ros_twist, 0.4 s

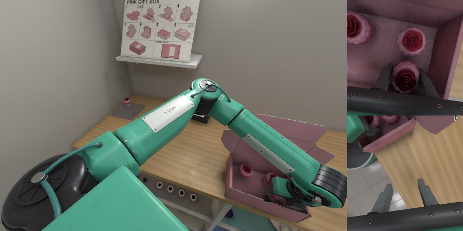R 579 -291 163, 2 15 -99, 100 2 2, 51. L 508 -121 44, 24 9 -97, 33 -94 0, 49. Base. Head 39 38. Camera 123 52 571, 60 50 -62, 63 -77 0

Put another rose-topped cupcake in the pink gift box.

right_twist: {linear: {x: 0.000, y: 0.000, z: 0.000}, angular: {x: 0.00, y: 0.00, z: 0.00}}
right_gripper: {position: 0.051}
left_twist: {linear: {x: 0.001, y: 0.001, z: -0.033}, angular: {x: 0.00, y: 0.00, z: 0.00}}
left_gripper: {position: 0.048}
cmd_vel: {linear: {x: 0.000, y: 0.000}, angular: {z: 0.000}}
head: {pan: 0.00, tilt: 0.00}
